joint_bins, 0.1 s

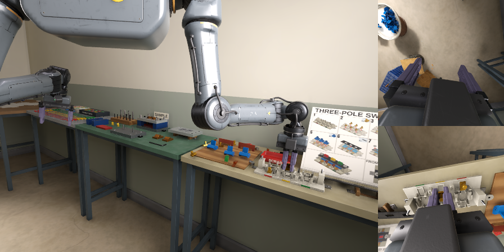R joints -8 4 62 96 62 -100 92, 100 -612 53, 0 -1 -100, 57 82 -1, 15. L joints -23 15 3 129 14 -100 12, 314 358 140, 10 20 -97, 38 -91 -15, 94. Torso joints 572. Base. Camera -573 -210 334, 98 -4 -21, -3 -100 5

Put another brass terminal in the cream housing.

129 127 129 127 128 130 127 0 128 128 128 128 128 128 128 255 128 128 128 128
